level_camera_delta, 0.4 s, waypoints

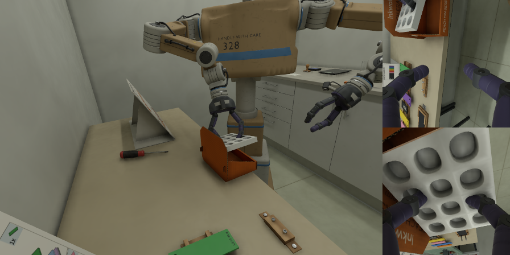R 102 321 613, 13 88 -45, 99 -11 5, 46, tips 0 -32 146, 0 31 146. L 360 274 574, -76 65 -5, 58 72 38, 44, tips 0 31 146, 0 -30 146. Base. Camera 1287, -4 40 92, 100 10 0

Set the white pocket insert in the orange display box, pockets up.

R487519496493500497485t500516496i500475493 L500500500500500500499i500500500 B500500500
